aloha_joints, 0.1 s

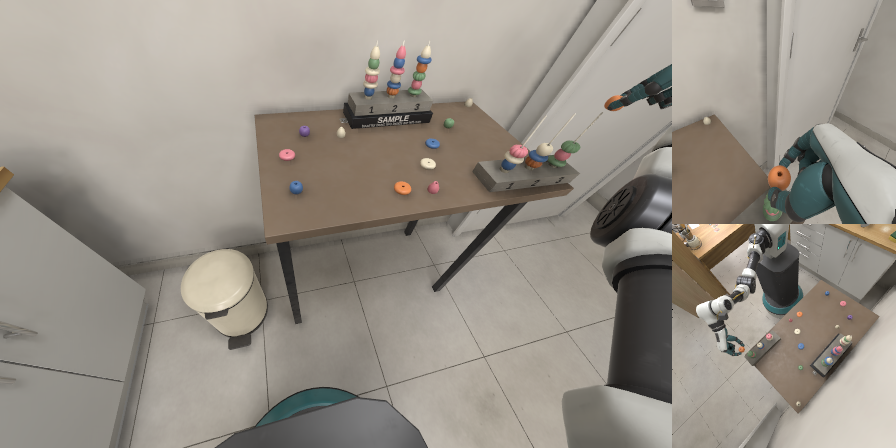R joints 98 54 44 23 -84 29, 560 -729 205, 45 24 -86, 47 -88 0, 14, tips 15 27 124, 15 67 125, 7 45 62, -10 42 56, -22 41 51. Torso joints 138. Base. Head -14 37. Camera 207 -27 409, 59 -19 -79, -24 -97 6
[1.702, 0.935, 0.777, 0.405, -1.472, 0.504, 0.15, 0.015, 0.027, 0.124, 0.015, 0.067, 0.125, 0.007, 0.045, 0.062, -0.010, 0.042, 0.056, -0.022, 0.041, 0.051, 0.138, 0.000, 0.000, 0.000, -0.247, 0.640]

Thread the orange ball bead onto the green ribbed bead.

[1.645, 0.942, 0.813, 0.441, -1.464, 0.531, 0.00, 0.015, 0.037, 0.121, 0.016, 0.057, 0.123, 0.007, 0.044, 0.063, -0.010, 0.042, 0.056, -0.021, 0.040, 0.051, 0.138, 0.000, 0.000, 0.000, -0.247, 0.640]
